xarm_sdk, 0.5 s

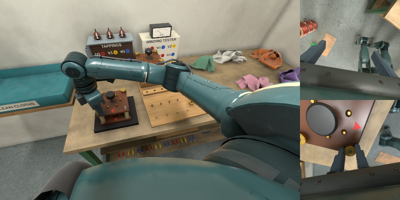R 472 -13 109, 0 0 -100, -98 -22 0, 25. L 332 365 313, 0 0 -100, 0 -100 0, 110. Base. Head -30 48. Camera 98 -40 513, 58 -34 -74, -50 -87 0
right.set_servo_cartesian([471.8, -12.8, 109.3, -180.0, -0.1, -77.6])
right.set_gripper_position(190)
left.set_servo_cartesian([331.7, 365.1, 313.0, 180.0, -0.1, 0.1])
left.set_gripper_position(850)
base.move(0.0, 0.0, 0.0)
head.move(-29.9, 47.6)

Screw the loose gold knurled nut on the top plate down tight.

right.set_servo_cartesian([472.8, -11.1, 109.3, -180.0, 0.1, -95.1])
right.set_gripper_position(124)
left.set_servo_cartesian([332.0, 365.3, 312.7, 180.0, -0.1, 0.1])
base.move(0.1, 0.0, 0.0)
